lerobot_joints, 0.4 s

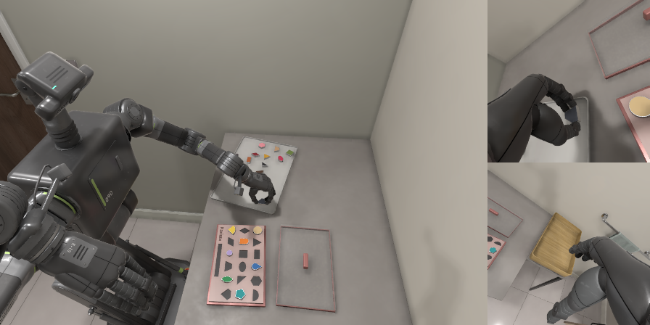R joints 126 74 -66 115 -81 110 -137, 312 -340 498, 0 0 -100, 100 0 0, 96, tips 15 -12 123, 21 106 124, 4 106 125, -13 107 122, -28 104 102. L joints 27 34 -36 113 13 -91 56, 470 220 64, 0 0 -100, -96 -29 0, 23, tips 15 -27 124, 23 -64 126, 6 -65 125, -10 -42 56, -22 -41 51. Torso joints 345. Base. Camera 590 -538 1019, -17 70 -70, 98 19 -4
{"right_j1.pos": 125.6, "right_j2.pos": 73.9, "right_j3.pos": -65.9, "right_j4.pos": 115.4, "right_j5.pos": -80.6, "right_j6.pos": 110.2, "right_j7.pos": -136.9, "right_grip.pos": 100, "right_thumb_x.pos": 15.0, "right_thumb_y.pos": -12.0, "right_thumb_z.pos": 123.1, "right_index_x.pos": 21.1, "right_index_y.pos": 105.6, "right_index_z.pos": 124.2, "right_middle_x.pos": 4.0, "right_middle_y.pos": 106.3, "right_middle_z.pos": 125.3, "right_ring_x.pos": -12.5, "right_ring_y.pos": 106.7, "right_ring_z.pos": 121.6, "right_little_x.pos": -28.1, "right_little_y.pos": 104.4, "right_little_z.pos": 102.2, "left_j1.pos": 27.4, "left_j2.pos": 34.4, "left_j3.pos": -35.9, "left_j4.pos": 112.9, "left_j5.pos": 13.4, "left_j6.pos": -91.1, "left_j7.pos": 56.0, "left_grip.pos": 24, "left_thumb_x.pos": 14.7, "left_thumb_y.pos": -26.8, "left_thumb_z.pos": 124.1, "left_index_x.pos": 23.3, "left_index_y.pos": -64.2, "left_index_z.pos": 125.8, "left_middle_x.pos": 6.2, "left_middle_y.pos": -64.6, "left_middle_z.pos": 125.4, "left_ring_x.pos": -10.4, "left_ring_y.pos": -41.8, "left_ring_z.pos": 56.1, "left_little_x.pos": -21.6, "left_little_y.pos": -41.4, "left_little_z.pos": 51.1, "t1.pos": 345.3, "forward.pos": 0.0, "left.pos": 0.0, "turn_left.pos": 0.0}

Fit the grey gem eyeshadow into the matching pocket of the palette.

{"right_j1.pos": 125.6, "right_j2.pos": 74.0, "right_j3.pos": -65.9, "right_j4.pos": 115.5, "right_j5.pos": -80.6, "right_j6.pos": 110.2, "right_j7.pos": -136.9, "right_grip.pos": 100, "right_thumb_x.pos": 14.9, "right_thumb_y.pos": -12.0, "right_thumb_z.pos": 123.1, "right_index_x.pos": 21.1, "right_index_y.pos": 105.6, "right_index_z.pos": 124.3, "right_middle_x.pos": 3.9, "right_middle_y.pos": 106.3, "right_middle_z.pos": 125.3, "right_ring_x.pos": -12.6, "right_ring_y.pos": 106.7, "right_ring_z.pos": 121.6, "right_little_x.pos": -28.2, "right_little_y.pos": 104.3, "right_little_z.pos": 102.2, "left_j1.pos": 29.2, "left_j2.pos": 35.4, "left_j3.pos": -40.2, "left_j4.pos": 114.3, "left_j5.pos": 20.3, "left_j6.pos": -83.1, "left_j7.pos": 45.4, "left_grip.pos": 8, "left_thumb_x.pos": 15.8, "left_thumb_y.pos": -36.3, "left_thumb_z.pos": 121.9, "left_index_x.pos": 22.6, "left_index_y.pos": -59.1, "left_index_z.pos": 124.6, "left_middle_x.pos": 6.0, "left_middle_y.pos": -60.3, "left_middle_z.pos": 124.0, "left_ring_x.pos": -10.6, "left_ring_y.pos": -42.0, "left_ring_z.pos": 55.7, "left_little_x.pos": -21.2, "left_little_y.pos": -41.4, "left_little_z.pos": 51.1, "t1.pos": 345.4, "forward.pos": 0.1, "left.pos": 0.0, "turn_left.pos": 0.0}
